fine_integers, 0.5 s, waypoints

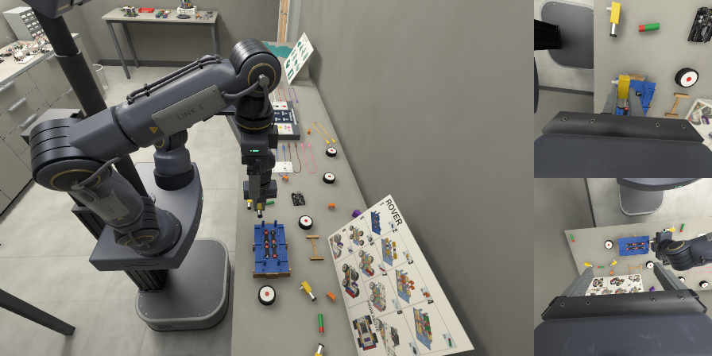R 386 -223 479, 0 0 -100, 0 100 0, 110. L 410 -56 140, 0 0 -100, 100 5 0, 17. Base. Camera 379 -607 853, 7 70 -71, 100 -5 4
38591,-22323,47934,2,-31396,-4,11000,40988,-5607,13977,-21627,-22771,-12,1743,0,0,0

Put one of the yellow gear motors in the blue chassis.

38608,-22408,47911,1,-31405,-9,11000,40215,-11201,10920,-22198,-22261,-39,52,-10,4,0
